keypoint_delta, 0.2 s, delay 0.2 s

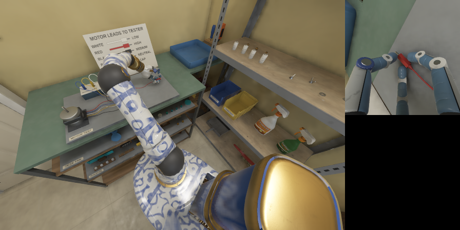R -105 515 701, 57 75 34, -64 67 -38, 23, tips 0 -19 147, 17 9 147, -17 9 147. Camera 552, 0 81 59, 100 0 0

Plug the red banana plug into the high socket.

R500500500492508496507493505t500505500i498500500m502500500
